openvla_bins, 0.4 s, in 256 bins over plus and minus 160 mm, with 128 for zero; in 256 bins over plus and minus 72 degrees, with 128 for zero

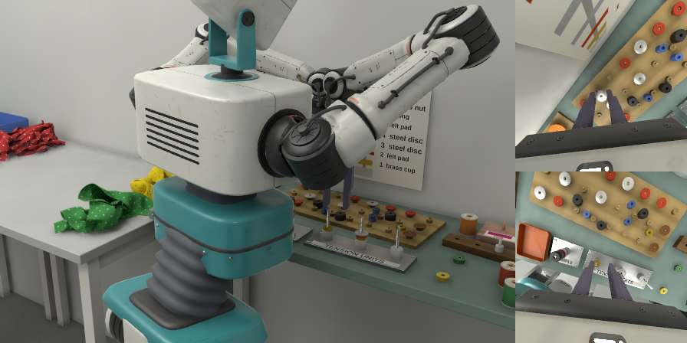R 171 64 1318, 0 94 33, 92 13 -36, 33. L 167 22 1574, 3 93 36, 23 35 -91, 27. Base. Camera 585, 0 -95 -33

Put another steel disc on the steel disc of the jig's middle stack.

199 120 146 128 128 128 66 126 125 58 127 128 128 42 128 128 128
